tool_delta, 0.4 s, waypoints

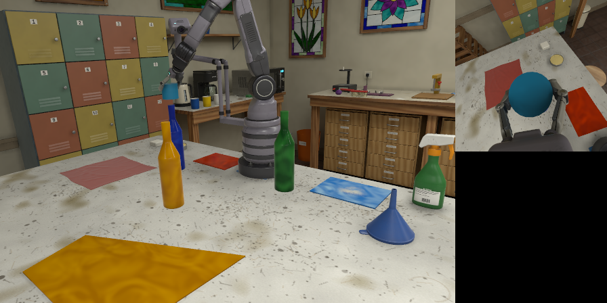R -245 130 1358, -47 67 58, 78 0 63, 64. Camera 481, -1 29 96, 100 5 0

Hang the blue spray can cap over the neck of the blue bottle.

R475497517500500500497
